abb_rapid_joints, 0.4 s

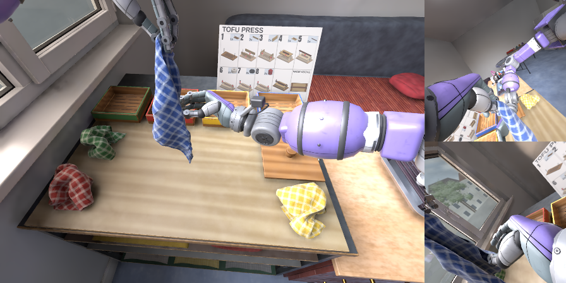R joints 102 36 -104 93 66 20 96, 537 81 237, -21 98 -5, 98 21 0, 19, tips 15 29 124, 21 64 125, 4 63 125, -13 64 121. L joints 119 44 -68 82 134 -77 -47, 511 85 402, -9 -34 -94, 0 94 -34, 0, tips 14 -47 124, 22 -52 126, 4 -50 127, -13 -47 122. Torso joints 405. Base. Head 0 50. Camera 172 0 541, 64 0 -77, 0 -100 0
T_ROB_R: MoveAbsJ [102.0,35.8,-103.5,93.4,66.0,19.6,96.3], vmax, fine, tool0;
T_ROB_R: g_MoveTo 18.9;
T_ROB_R: Set_thumb [15.2,29.2,123.9];
T_ROB_R: Set_index [21.1,63.6,125.1];
T_ROB_R: Set_middle [4.1,62.6,124.9];
T_ROB_R: Set_ring [-12.9,64.4,121.3];
T_ROB_L: MoveAbsJ [119.0,44.0,-68.4,82.2,133.8,-77.2,-47.2], vmax, fine, tool0;
T_ROB_L: g_MoveTo 0.0;
T_ROB_L: Set_thumb [13.6,-47.0,124.3];
T_ROB_L: Set_index [21.9,-51.9,125.8];
T_ROB_L: Set_middle [3.9,-50.0,126.9];
T_ROB_L: Set_ring [-12.7,-47.1,121.9];
Set_torso [405.3];
Set_base [0.0,0.0,0.0];
Set_head [0.1,50.0];

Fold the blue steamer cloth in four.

T_ROB_R: MoveAbsJ [102.7,36.1,-104.3,94.9,69.6,19.7,92.8], vmax, fine, tool0;
T_ROB_R: g_MoveTo 9.7;
T_ROB_R: Set_thumb [15.2,33.4,123.9];
T_ROB_R: Set_index [21.1,57.7,125.1];
T_ROB_R: Set_middle [4.1,55.8,125.0];
T_ROB_R: Set_ring [-12.9,57.8,121.3];
T_ROB_L: MoveAbsJ [119.3,44.0,-68.3,82.1,133.9,-77.3,-47.1], vmax, fine, tool0;
T_ROB_L: Set_thumb [21.3,-90.2,98.0];
T_ROB_L: Set_index [18.5,-26.5,112.3];
T_ROB_L: Set_middle [5.6,-34.0,117.9];
Set_torso [403.4];
Set_head [0.0,50.0];
